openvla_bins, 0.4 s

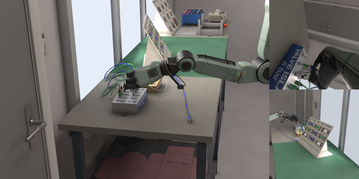R -23 -21 1658, -64 19 74, -70 26 -67, 0, tips 24 43 128, 24 68 131, 8 54 76, -14 52 67. Base. Camera 673, -4 -94 -35

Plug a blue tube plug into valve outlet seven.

128 133 130 128 128 128 0 126 122 131 126 134 132 128 128 127 128 128 127 128 128 128
